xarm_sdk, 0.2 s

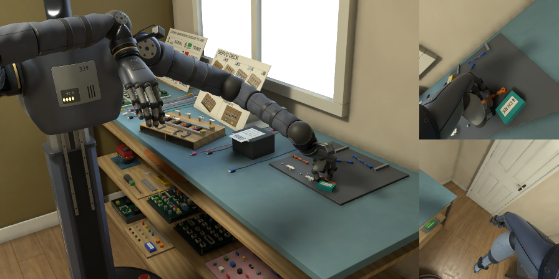R 435 73 1168, 0 0 -100, 100 0 0, 96, tips 15 -12 123, 21 106 124, 4 106 125, -13 107 122, -28 104 102. L 458 647 804, 0 0 -100, 7 -100 0, 0, tips 18 -36 106, 19 -55 108, 7 -43 66, -10 -41 59, -21 -40 53. Base. Camera 1408 -343 1544, -79 47 -40, 53 85 -5
right.set_servo_cartesian([434.7, 72.9, 1167.9, -180.0, 0.0, 90.0])
right.set_gripper_position(850)
right.move_thumb(14.9, -12.1, 123.1)
right.move_index(21.1, 105.7, 124.2)
right.move_middle(3.9, 106.3, 125.3)
right.move_ring(-12.6, 106.7, 121.6)
right.move_little(-28.2, 104.4, 102.2)
left.set_servo_cartesian([457.7, 647.1, 804.2, -179.9, 0.1, 4.1])
left.set_gripper_position(0)
left.move_thumb(17.7, -35.9, 105.9)
left.move_index(18.7, -55.1, 107.7)
left.move_middle(6.8, -43.4, 65.9)
left.move_ring(-9.6, -40.6, 58.7)
left.move_little(-21.3, -40.2, 53.4)
base.move(0.0, 0.0, 0.0)

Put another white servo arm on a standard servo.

right.set_servo_cartesian([434.8, 73.1, 1167.9, -180.0, 0.0, 90.0])
right.move_thumb(14.9, -12.0, 123.1)
left.set_servo_cartesian([457.9, 655.4, 807.3, -179.9, 0.1, 4.1])
left.move_thumb(18.3, -38.8, 104.4)
left.move_index(18.7, -51.0, 106.6)
left.move_middle(6.8, -44.4, 64.4)
left.move_ring(-9.7, -41.3, 58.1)
left.move_little(-21.3, -41.4, 51.7)
base.move(-0.1, 0.0, 0.0)
